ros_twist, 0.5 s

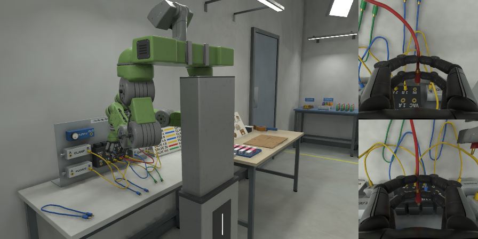R 557 -78 227, 0 -1 -100, 1 100 -1, 0, tips 18 -9 132, 18 6 131, -18 10 130, -18 -12 130. L 455 52 170, 0 0 -100, -1 100 0, 0, tips 18 7 131, 18 -8 132, -18 -12 129, -18 11 129. Base. Camera -652 790 578, 65 -74 -16, -75 -66 -2

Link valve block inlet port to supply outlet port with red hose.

right_twist: {linear: {x: 0.003, y: -0.004, z: -0.002}, angular: {x: 0.00, y: 0.00, z: 0.00}}
right_gripper: {position: 0.000}
right_thumb: {thumb_x: 0.000, thumb_y: 0.000, thumb_z: 0.000}
right_index: {index_x: 0.000, index_y: 0.000, index_z: 0.000}
right_middle: {middle_x: 0.000, middle_y: 0.000, middle_z: 0.000}
right_ring: {ring_x: 0.000, ring_y: 0.000, ring_z: 0.000}
left_twist: {linear: {x: 0.003, y: -0.003, z: -0.001}, angular: {x: 0.00, y: 0.00, z: 0.00}}
left_gripper: {position: 0.000}
left_thumb: {thumb_x: 0.000, thumb_y: 0.000, thumb_z: 0.000}
left_index: {index_x: 0.000, index_y: 0.000, index_z: 0.000}
left_middle: {middle_x: 0.000, middle_y: 0.000, middle_z: 0.000}
left_ring: {ring_x: 0.000, ring_y: 0.000, ring_z: 0.000}
cmd_vel: {linear: {x: 0.018, y: -0.025}, angular: {z: 0.047}}
